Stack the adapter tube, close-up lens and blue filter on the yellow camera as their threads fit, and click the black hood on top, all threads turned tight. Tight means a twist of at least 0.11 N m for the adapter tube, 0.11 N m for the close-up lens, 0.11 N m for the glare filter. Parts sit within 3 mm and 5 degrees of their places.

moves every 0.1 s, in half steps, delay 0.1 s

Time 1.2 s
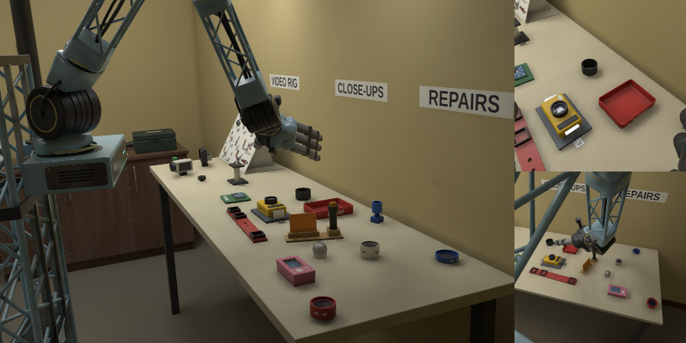C514 R517572627526547584595503468152t500408676i530590678m500590678r470590678e452438543

hold
B505500500
B517500500
B530500500
B534500500
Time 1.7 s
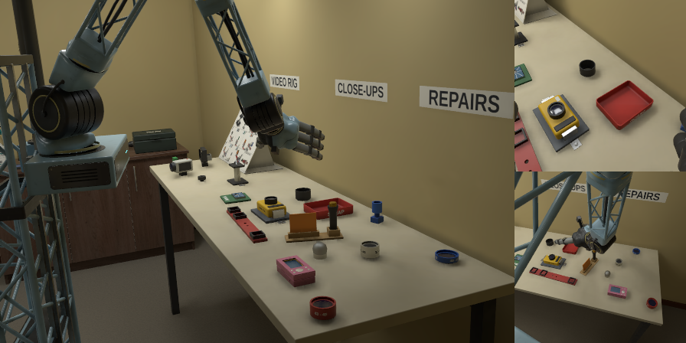C514 R523572628527547584595503468152t500408676i530590678m500590678r470590678e457438544

B526500500
hold
hold
hold
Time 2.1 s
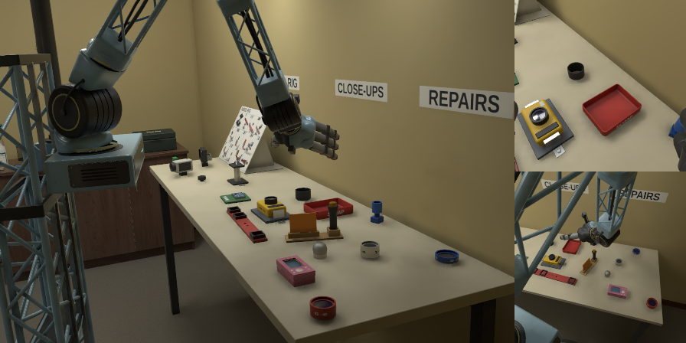C514 R530572629526547585595503469152t500408676i530590678m500590678r470590678e464438545

hold
hold
hold
hold
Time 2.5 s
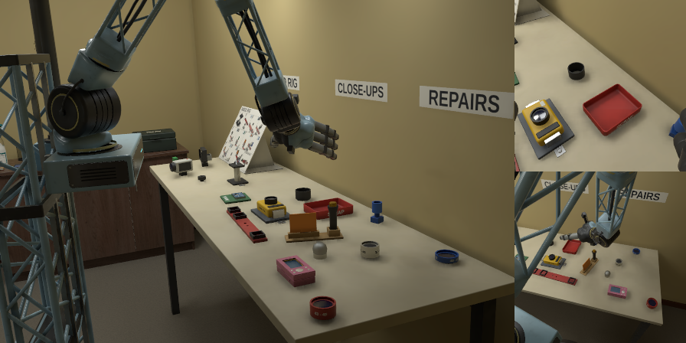C514 R530572629526547584595503469152t500408676i530590678m500590678r470590678e464438545

hold
R508506488496496502500t500501500i500499500m500499500r500499500
R519512472490492502500t500505500i500495500m500495500r500495500
R539524447482484504500t500508500i500492500m500492500r500492500
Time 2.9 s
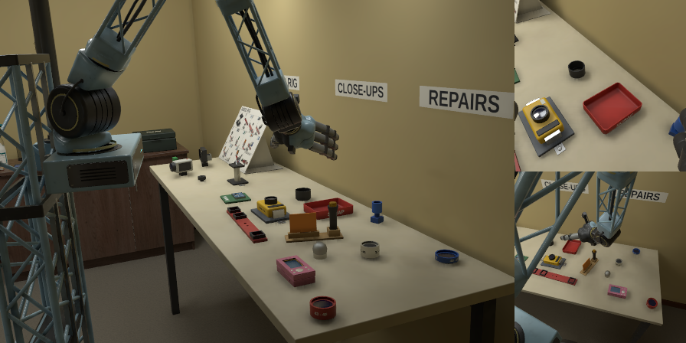C514 R531573628525548584595504470152t500408676i530589678m500589678r470589678e464438545

R553534429474480506500t500510500i500490500m500490500r500490500
R562542415464476507500t500510499i500490499m500490499r500490499
R564544409458474505500t500509499i500490499m500490499r500490499
R566544409454474505500t500507500i500490500m500490500r500490500
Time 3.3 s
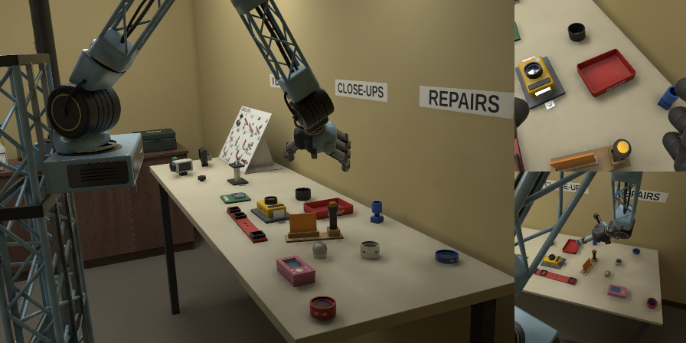C514 R541580613511564576599503483134t500420676i530577678m500577678r470577678e468440548

R566544409450476503500t500506500i500489500m500489500r500489500
R564548413448476501500t500506500i500489500m500489500r500489500
R562552415444476499500t500507500i500488500m500488500r500488500
R558562419442476497500t500508499i500488500m500488500r500489500e544534595
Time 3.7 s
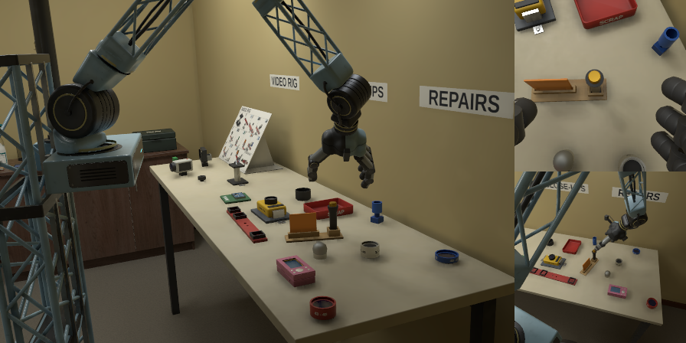C514 R554591592497588548600502502111t500428676i530562678m500562678r470562678e478446563

R557568425440478493500t500509499i500488500m500488500r500488500
R543576443444478491500t500509500i500488500m500488500r500488500
R531578459448480489500t500510500i500489500m500489500r500489500
R518566478460486491500t500510500i500495500m500495500r500495500
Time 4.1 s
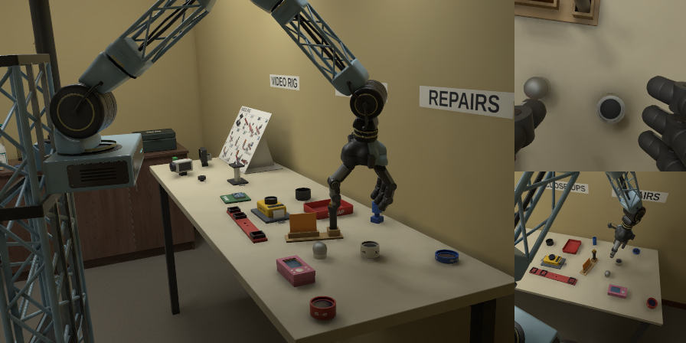C514 R564606578497599513599501516088t500437676i530548678m500548678r470549678e486455581

R506544494472490493500t500511500i500496500m500496500r500496500
R500522500484494494500t500511500
Rt500510500
Ri500495500m500495500r500494500
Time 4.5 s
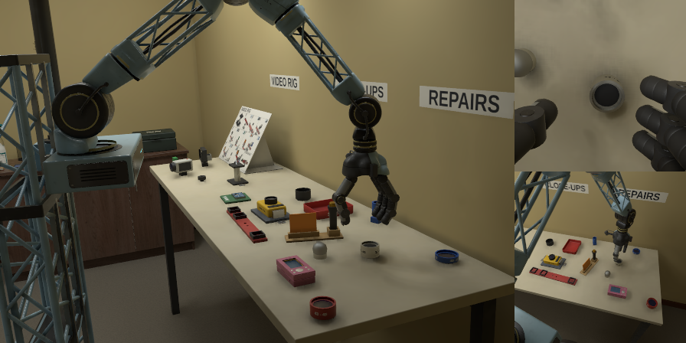C514 R565612577500600500598500521072t500449676i530545678m500545678r470545678e488458590

Rt500501500i500499500m500499500r500499500
Rt500502500
hold
Rt500501500i500499500m500499500r500499500
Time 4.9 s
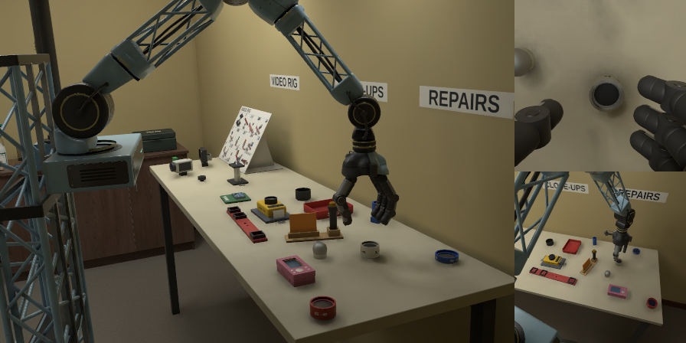C514 R565612577500600500598500521068t500452676i530544678m500544678r470544678e488458590

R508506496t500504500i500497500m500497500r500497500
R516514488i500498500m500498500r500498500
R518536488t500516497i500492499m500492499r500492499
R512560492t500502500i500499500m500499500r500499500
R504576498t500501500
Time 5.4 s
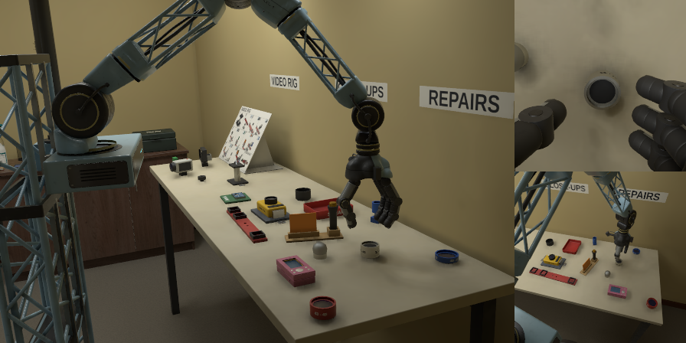C514 R567617575500600500598500521056t500460675i530539678m500539678r470539678e492463589

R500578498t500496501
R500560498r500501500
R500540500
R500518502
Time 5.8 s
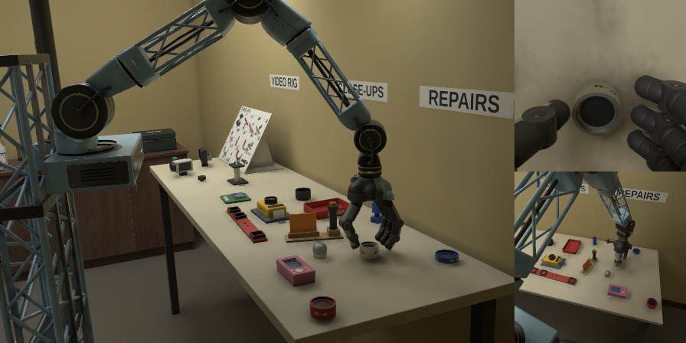C514 R568631575500600500598500521059t500458676i530540678m500540678r470540678e497472588

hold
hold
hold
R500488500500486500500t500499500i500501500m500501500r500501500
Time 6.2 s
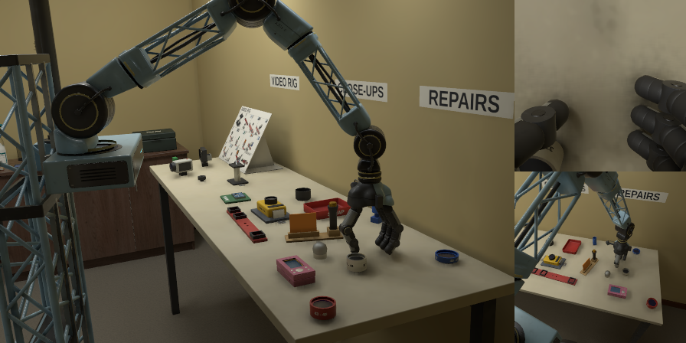C514 R568632575500600500598500521059t500458676i530540678m500540678r470540678e497472588

R498472496500470500500t500496500i500504500m500504500r500504500
R490446482500448500500
R477432466500434500500
R465438445500426500500
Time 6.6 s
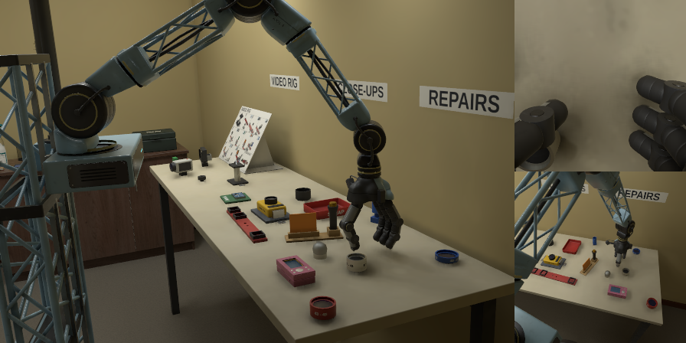C514 R567625573500600500590500545065t500455676i530543678m500543678r470543678e493464582

R455460431502426500500
R455480427502426502500t500499500e474468420
R459490435500428502500e479478428
R469496455500440502500e485488444
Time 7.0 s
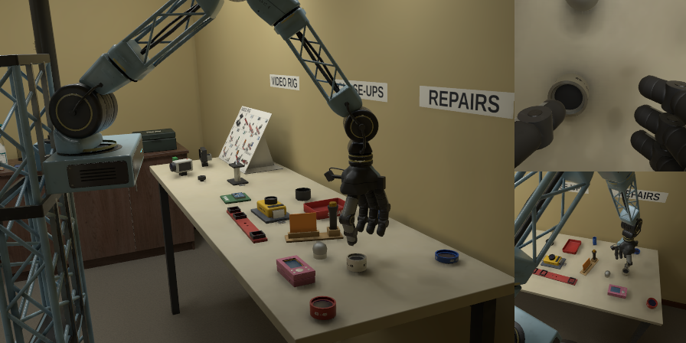C514 R558618560500600500556500583067t500454676i530544678m500544678r470544678e487456566

R479500470500456500500
R492502484500476500500
hold
hold
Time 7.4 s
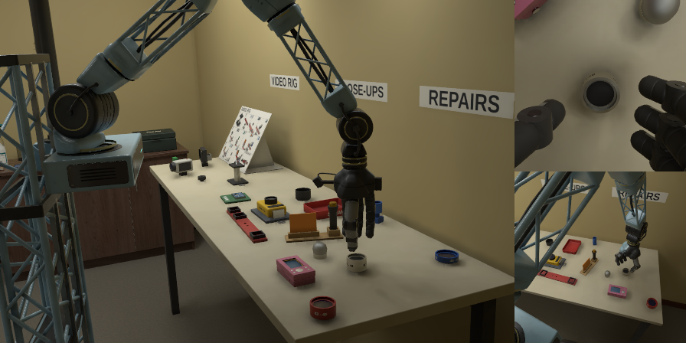C514 R554617555500600500531500595067t500454676i530544678m500544678r470544678e486456560

hold
hold
R500532502t500503500i500497500m500497500r500497500
R500566502t500509499i500495500m500495500r500495500
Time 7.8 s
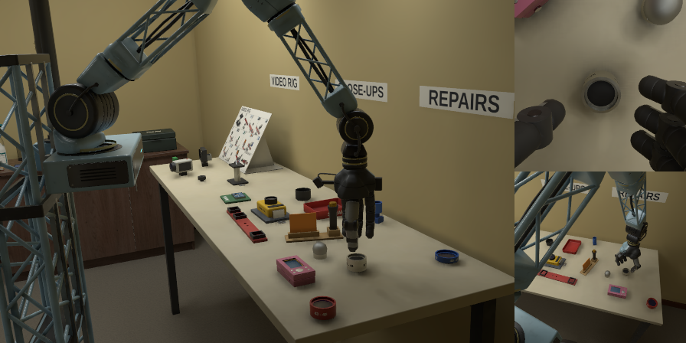C514 R555618555500600500531500595067t500454676i530544678m500544678r470544678e486456561

R500580500t500501500i500499500m500499500r500499500
R502562500t500504500i500498500m500498500r500498500
R500532500t500499500
R500512500i500499500m500499500r500499500
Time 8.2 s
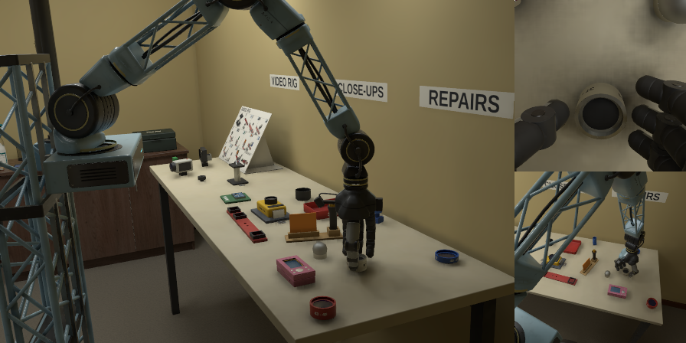C514 R555631555500600500531500595060t500458676i530541678m500541678r470541678e492464560

Rt500499500
hold
hold
Rt500503500i500497500m500497500r500497500
Rt500504500i500495500m500495500r500495500
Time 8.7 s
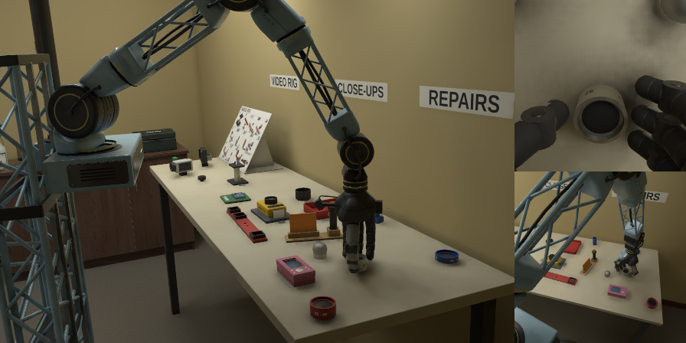C514 R555632555500600500531500595059t500458675i530540678m500540678r470540678e493465560

Rt500504500i500495500m500495500
Rt500505500i500495500m500495500r500495500
Rt500504500i500495500m500495500r500495500
Rt500504500i500495500m500495500r500495500
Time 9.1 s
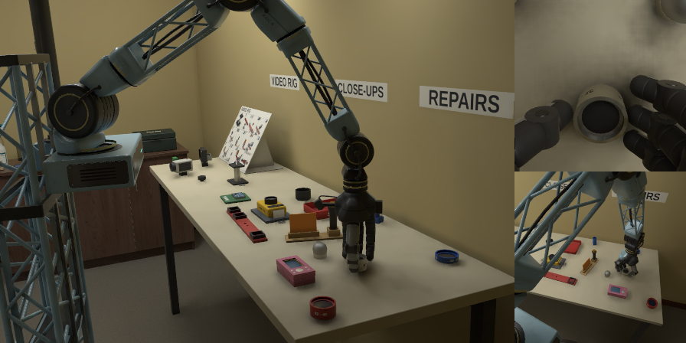C514 R555632555500600500531500595049t500463676i530534678m500535678r470534678e493465560

Rt500504500i500495500m500495500r500495500
Rt500499500i500495500m500500499r500495500
Rt500499500i500495500m500501500r500495500
Ri500495500r500495500
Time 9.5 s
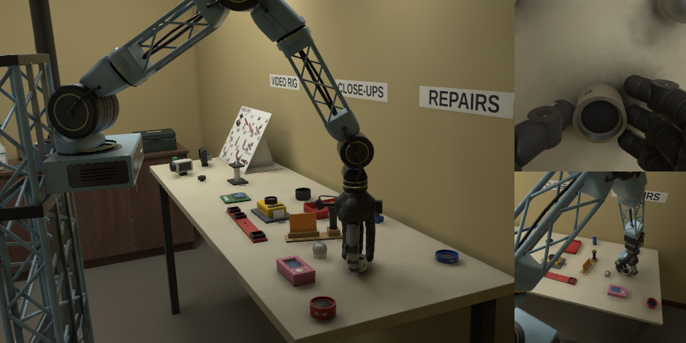C514 R555632555500600500531500595048t500463676i530529678m500534678r470529678e493465560

Ri500495500r500495500
Ri500495500r500495500
Ri500495500r500495500
Ri500495500r500495500
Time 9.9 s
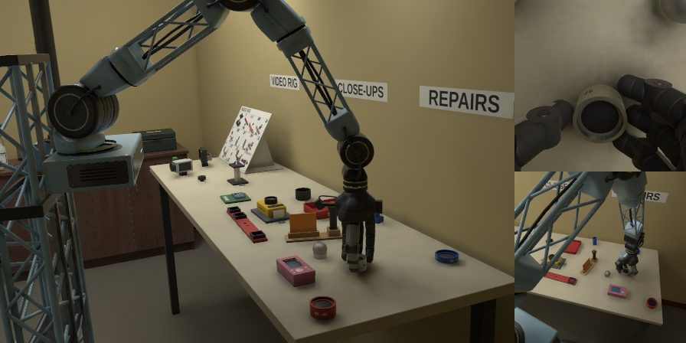C514 R555632555500600500531500595049t500462676i530523678m500535678r470523678e493465560

Ri500495500r500495500
Ri500495500r500495500
Ri500495500r500495500
Ri500495500r500495500
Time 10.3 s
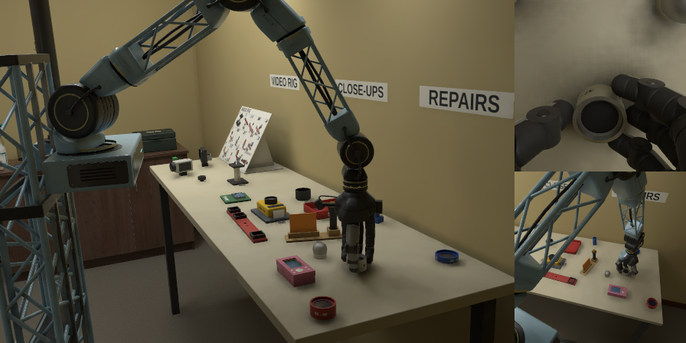C514 R555632555500600500531500595049t500462676i530518678m500535678r470518678e493465560

Ri500495500r500499500
Ri500495500r500501500
Ri500495500
Rt500508499i500497499m500495499r500495499
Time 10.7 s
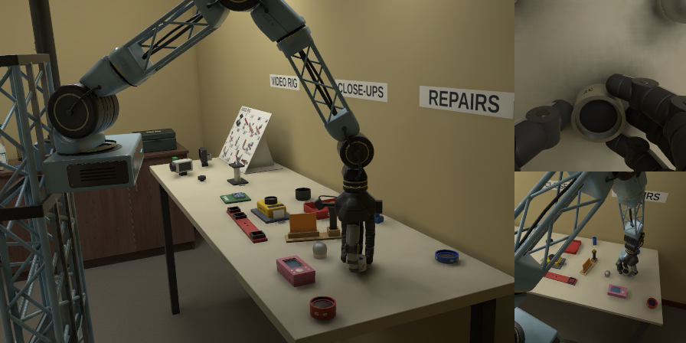C514 R555632555500600500531500595049t500462676i530513679m500535678r470517678e493465560

Rt500516496i500494497m500491498r500490497
Rt500522494i500491495m500488497r500487496
Rt500515496i500494497m500492498r500491497
Rm500491498r500490497
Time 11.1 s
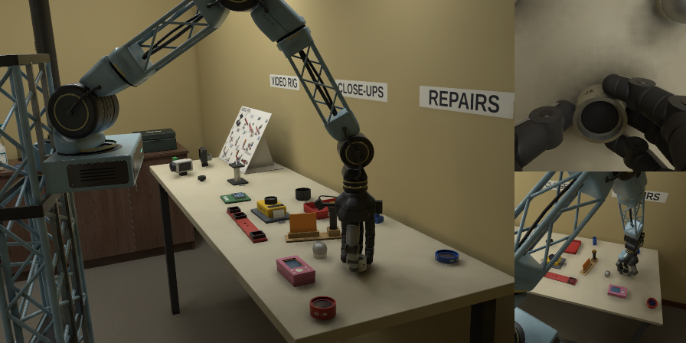C514 R555632555500600500531500595044t500466675i530510677m500533678r470515678e493465560

hold
hold
R500494500
R500482500
R500456502
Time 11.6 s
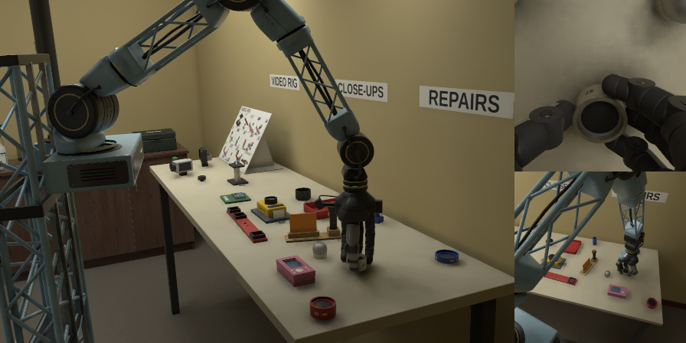C514 R555631555500600500531500595044t500465675i530510677m500533678r470515679e492465560

R498428504
R494404514t500515496m500490498r500489496
R485392534t500517495i500495498m500489497r500488495
R475400562t500519494i500494498m500488497r500487494
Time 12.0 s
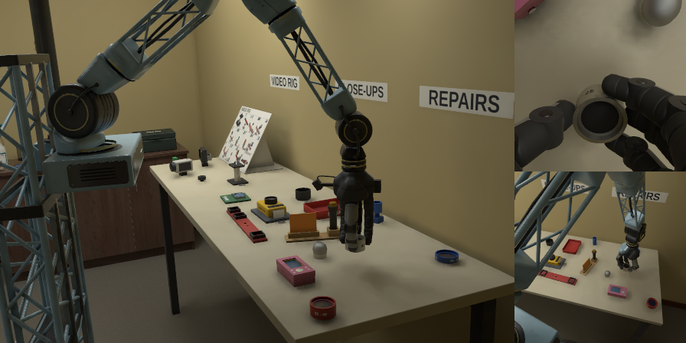C514 R553614558501600500532500595044t500465675i530510677m500533678r470515679e483452562

R466420589t500520494i500493498m500487497r500486494
R456446605r500487495
R454468615
R450484619
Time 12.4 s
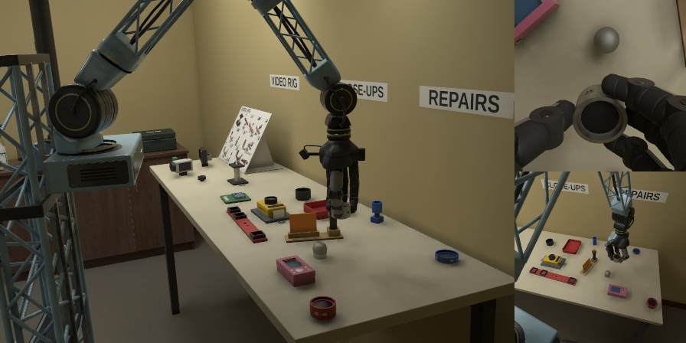C514 R547602574501600500531500595043t500466675i530510677m500532678r470514678e476443570

R450494621e477480574
R450498619
R450500619t500515496i500497499m500490498r500490496
R450500619500490502500t500514497
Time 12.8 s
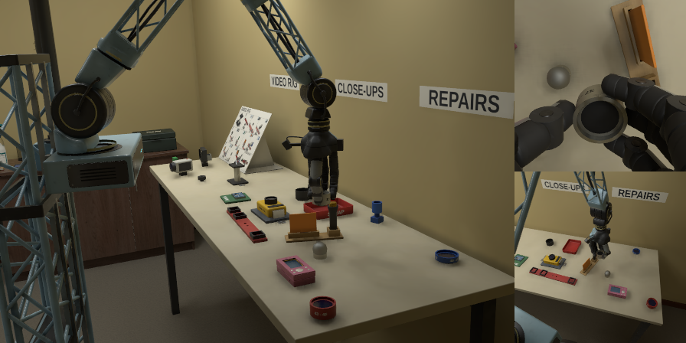C514 R536600601501600500532500595044t500466675i530510677m500533678r470514678e469437588

R450500619500476502500
R450498621502454500500
R450500619502434500500m500491498r500491497
R450500619502422500500t500515496m500490498r500490497
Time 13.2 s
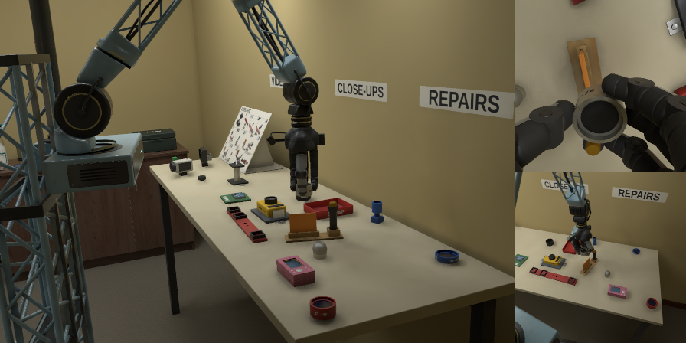C514 R526600626500600500503500600044t500465676i530510677m500532678r470514678e466436598

R450502619500416502500t500517495i500496498m500489497r500489496
R450504619500416500500t500520494i500495498m500488497r500488495
R450508619502416500500i500494498m500487497r500487495
R450512619502416500500t500520494e507520544
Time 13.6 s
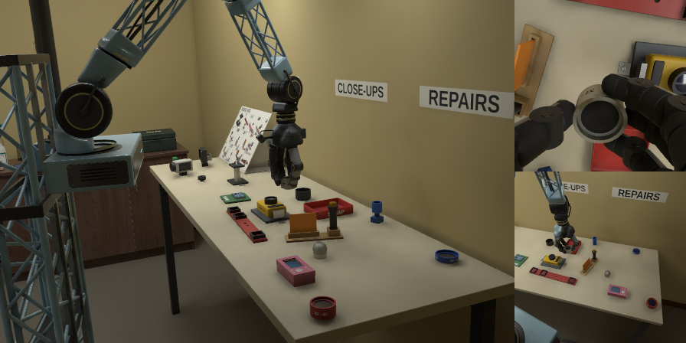C514 R517601647500600499454501589044t500466675i530510677m500532678r470514678e466437603

R452520617502416502500
R454526611502418500500
R460532597502418500500
R469530575502426500500
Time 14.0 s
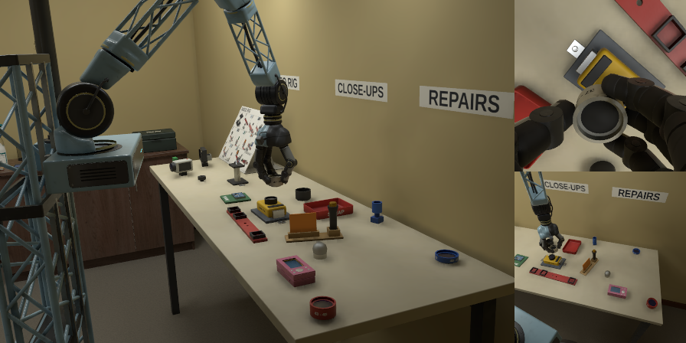C514 R507606672500600500409500542043t500466675i530510677m500532678r470514678e469444614

R481524548500442500500
R490514524500464500500
R494504510502482500500
R498500502502496500500
